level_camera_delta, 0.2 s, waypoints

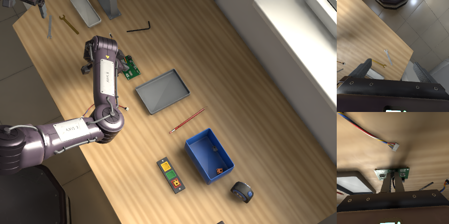R -75 1599 848, 44 87 22, -50 4 87, 9. L -405 1431 975, 0 100 0, -93 0 37, 110. Camera 2323, 5 92 39, 100 -5 0

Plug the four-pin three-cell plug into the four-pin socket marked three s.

R500497501501500500497 L500500499
